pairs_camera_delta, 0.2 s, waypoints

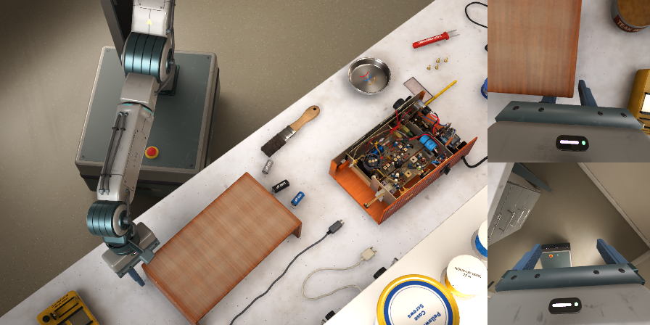R -679 78 1437, 3 45 89, -99 -8 7, 110. L -213 245 1495, 27 64 72, -72 63 -29, 38. Camera 1474, -3 -45 -89

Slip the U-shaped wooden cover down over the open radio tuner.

L: position x=+5 y=+8 z=+6 rotation rx=-1.3 ry=+0.9 rz=-0.5
